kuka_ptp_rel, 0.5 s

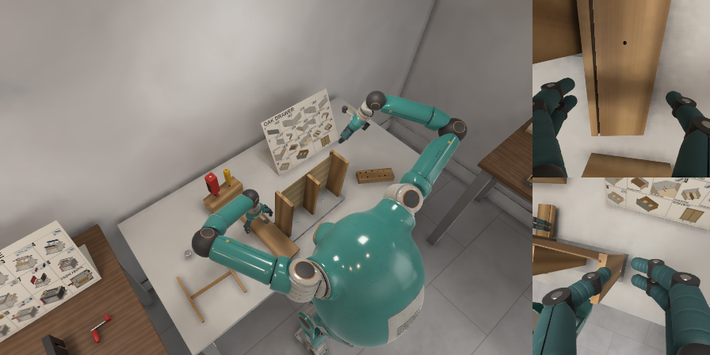R joints 140 107 -102 117 -65 78 -70, 421 -326 337, 28 23 -93, 32 -94 -13, 24, tips 0 -21 146, 12 20 146, -12 20 146. L joints 100 57 -95 108 91 -59 -15, 454 114 54, 2 -15 -99, -7 99 -15, 110, tips 0 64 146, 12 -63 146, -12 -63 147. Torso joints 449. Base. Camera -181 536 1403, 48 -36 -80, -61 -79 -2

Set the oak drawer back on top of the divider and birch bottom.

R: PTP_REL {A1 -0.05, A2 -0.03, A3 -0.03, A4 0.01, A5 -0.01, A6 -0.05, A7 0.01}
R: GRIP(24.1)
L: PTP_REL {A1 -1.10, A2 -0.67, A3 0.02, A4 -1.36, A5 -0.06, A6 0.76, A7 -1.43}
L: GRIP(99.6)
L: SET_thumb({thumb_x 0.0, thumb_y -7.2, thumb_z 1.0})
L: SET_index({index_x 0.0, index_y 6.6, index_z 0.5})
L: SET_middle({middle_x 0.0, middle_y 5.8, middle_z 0.4})
